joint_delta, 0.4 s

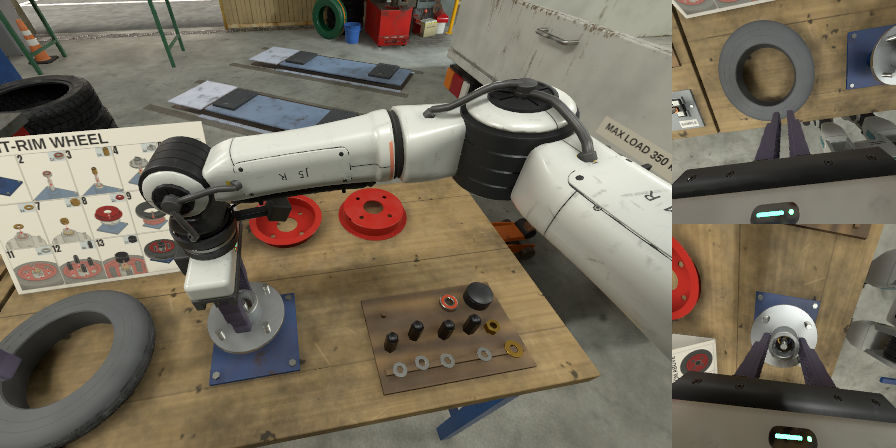R joints 91 -4 -97 82 -88 83 -5, 403 95 927, 0 0 -100, -100 0 0, 50. L joints 109 84 -102 127 96 -95 43, 331 359 998, 0 0 -100, 0 -100 0, 12. Torso joints 393. Base. Camera 150 -13 1363, 68 -11 -72, -16 -99 0

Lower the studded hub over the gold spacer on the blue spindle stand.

R490499491497491490499488 L500500500501500500500500 B500500500
